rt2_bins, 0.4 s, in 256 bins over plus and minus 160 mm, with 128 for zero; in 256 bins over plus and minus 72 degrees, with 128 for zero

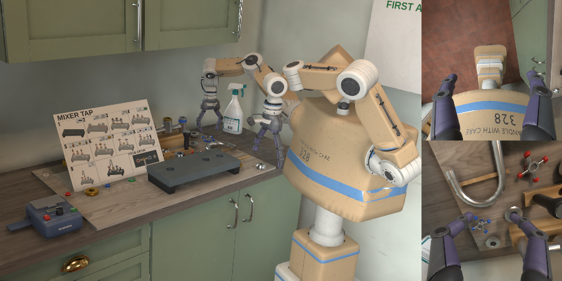R 132 -736 112, -1 1 -100, 100 -5 -1, 68, tips 0 -42 146, 0 42 147. L 283 -31 273, 0 0 -100, 0 -100 0, 126, tips 0 75 146, 0 -74 147. Base. Camera 1131 1161 864, -44 -82 -35, -89 45 6

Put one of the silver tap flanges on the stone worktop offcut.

0 167 107 106 127 128 109 118 128 128 128 128 128 128 128 128 128 128 128 128 0 128 128 128 128 128 128 128 128 128
